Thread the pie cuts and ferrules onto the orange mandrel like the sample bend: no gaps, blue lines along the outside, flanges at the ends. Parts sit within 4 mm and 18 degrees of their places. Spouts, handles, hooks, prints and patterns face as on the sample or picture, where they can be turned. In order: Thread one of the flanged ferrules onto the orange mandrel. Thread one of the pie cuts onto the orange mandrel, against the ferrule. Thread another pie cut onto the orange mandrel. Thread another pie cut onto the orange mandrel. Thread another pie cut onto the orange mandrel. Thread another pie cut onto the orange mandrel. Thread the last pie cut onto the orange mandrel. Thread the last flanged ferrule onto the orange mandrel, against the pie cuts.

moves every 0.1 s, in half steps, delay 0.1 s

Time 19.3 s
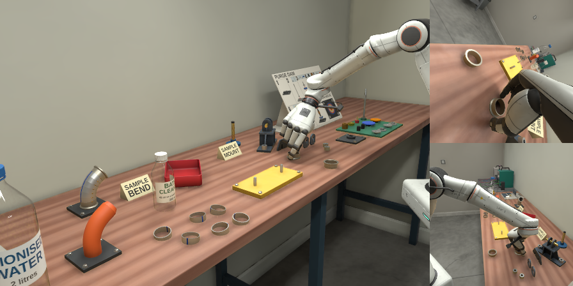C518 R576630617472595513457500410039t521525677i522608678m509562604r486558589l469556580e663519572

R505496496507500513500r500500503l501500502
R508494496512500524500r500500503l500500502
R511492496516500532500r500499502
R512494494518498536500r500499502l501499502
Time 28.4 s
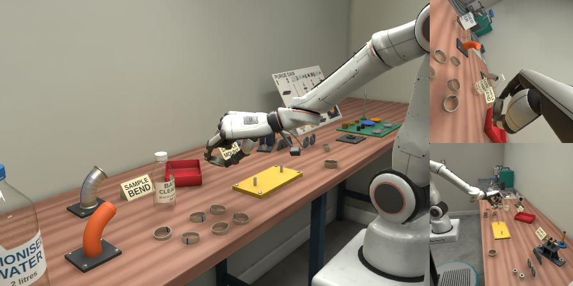C518 R495600518449577538414452481024t521535677i522597678m509564589r485561580l469559572e611509437

R418484420481498521500
R416486423483500522500
R414490422484500521500
R414494422485502519500
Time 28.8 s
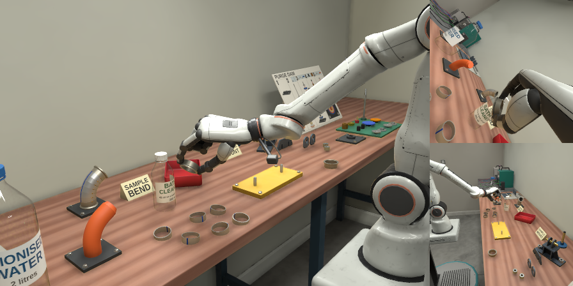C518 R476598500439574528421439488024t520535677i522597678m509564589r485561580l469559572e611508443

R413496423485502519500
R414502424487504517500
R413508423489504517500t502513497i501489498
R414514424491504516500
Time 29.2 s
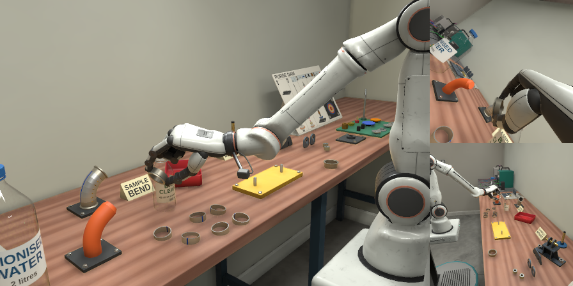C518 R457598483431569523429430497024t521535677i522597678m509564589r485561580l469559572e599508449

R423520433493504512500
R435524443496504509500
R456522459
R471516473
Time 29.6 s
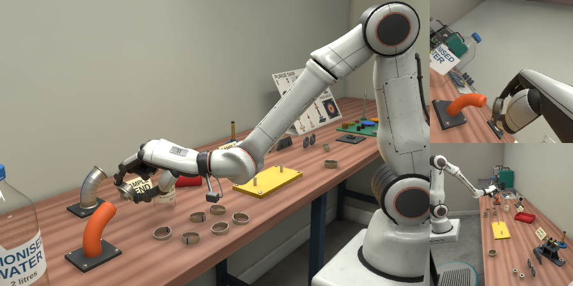C518 R442602470429566523432426502024t521535676i522598678m509564589r485561580l469559572e584510450

R485508486500500503500
R493506492
R498504496
hold
